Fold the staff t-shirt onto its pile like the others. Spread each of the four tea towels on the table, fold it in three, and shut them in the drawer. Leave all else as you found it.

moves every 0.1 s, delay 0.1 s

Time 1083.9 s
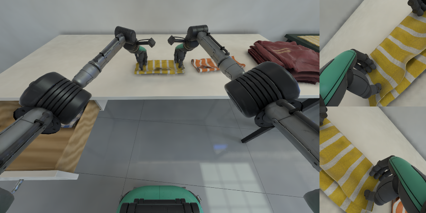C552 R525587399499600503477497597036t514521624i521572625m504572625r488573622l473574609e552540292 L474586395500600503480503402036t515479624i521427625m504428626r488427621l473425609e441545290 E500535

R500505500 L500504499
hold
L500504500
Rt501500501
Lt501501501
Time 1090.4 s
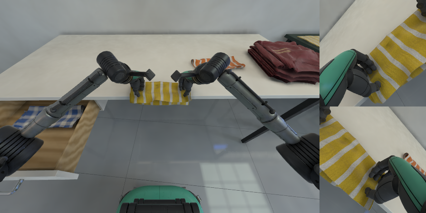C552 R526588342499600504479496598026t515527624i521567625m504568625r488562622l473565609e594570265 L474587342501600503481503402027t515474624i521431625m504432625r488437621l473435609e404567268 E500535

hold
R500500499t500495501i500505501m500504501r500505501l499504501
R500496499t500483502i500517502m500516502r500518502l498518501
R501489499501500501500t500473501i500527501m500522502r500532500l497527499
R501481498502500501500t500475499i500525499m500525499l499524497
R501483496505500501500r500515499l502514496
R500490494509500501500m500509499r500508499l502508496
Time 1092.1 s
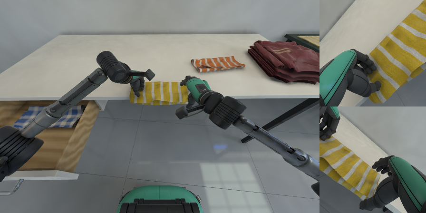C552 R526582330491586551485448584088t515496624i521598625m504598625r487599622l473595607e607575241 L474587341501600503481503402027t515474624i521431625m504433625r488437621l473435609e404567268 E500535

R498515494515501503500
R498517495515501503500
R499519495514501502500
R499518496512500502500
R499514498509500501500
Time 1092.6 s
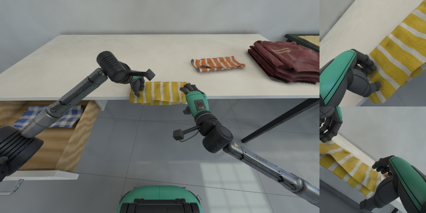C552 R525590327488570571489428569088t515496624i521598625m504598625r487599622l473595607e606580228 L474587341501600503481503402027t515474624i521431625m504433625r488437621l473435609e404567268 E500535

R499509500506500501500
R499504500504500501500
hold
hold
R500500502
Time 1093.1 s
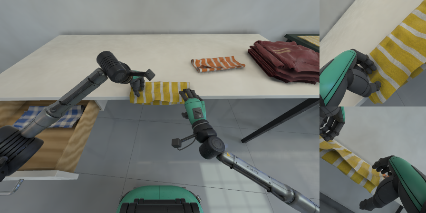C552 R525593327487564576490423563088t515496624i521598625m504598625r487599622l473595607e604582226 L474587341501600503481503402027t515474624i521431625m504433625r488437621l473435609e404567268 E500535

R500501504t500494500i500503501m500506500r500506500l499506497
R500502509t500493499i500504500m500507500r500507500l499508496
R499503512i500505499l499506497
R498503516i500504499l499505497
R498503517
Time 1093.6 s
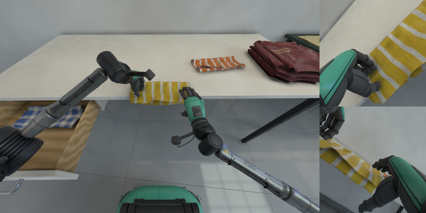C552 R525594331487564576490423563096t515489623i521603625m504605625r487605622l473600604e602584228 L474587341500600503481503402027t515474624i521431625m504433625r488437621l473435609e404567268 E500535

R498501519
R499500518
R499500519e494502514
R498500518e494501515
R498500517
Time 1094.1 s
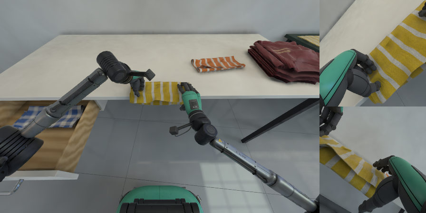C552 R524595339487564576490423563096t515489623i521605624m504605625r487605622l473600604e599585233 L474587341500600503481503402027t515474624i521431625m504433625r488437621l473435609e404567268 E500535

R498500514
R499499510
R499499506
R500500503
hold
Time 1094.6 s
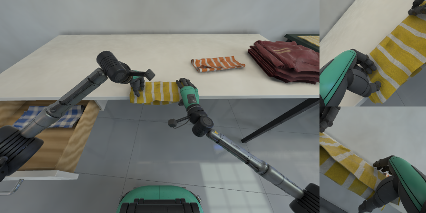C552 R523595346487564576490423563096t515489623i521605624m504605625r487605622l473600604e597586238 L474587341500600503481503402027t515474624i521431625m504433625r488437621l473435609e404567268 E500535

hold
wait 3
R499500500
hold
hold
hold
